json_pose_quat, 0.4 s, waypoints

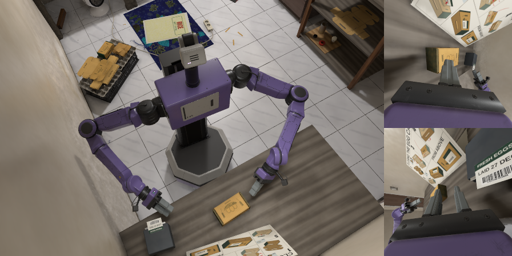R 504 -330 115, 79 52 -33, 9 -63 -77, 32. L 583 64 127, 37 -73 -57, -6 -64 77, 0. Base. Camera 816 -237 1480, -43 11 -89, 38 92 -7
{"right": {"position": [0.504, -0.330, 0.115], "rotation": [0.403, -0.802, 0.153, -0.414], "gripper": 0.032}, "left": {"position": [0.583, 0.064, 0.127], "rotation": [0.423, 0.885, 0.052, 0.185], "gripper": 0.000}, "base": [0.000, 0.000, 0.000]}

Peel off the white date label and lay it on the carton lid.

{"right": {"position": [0.478, -0.436, 0.118], "rotation": [0.486, -0.711, 0.374, -0.344]}, "left": {"position": [0.584, 0.064, 0.126], "rotation": [0.423, 0.886, 0.052, 0.185]}}
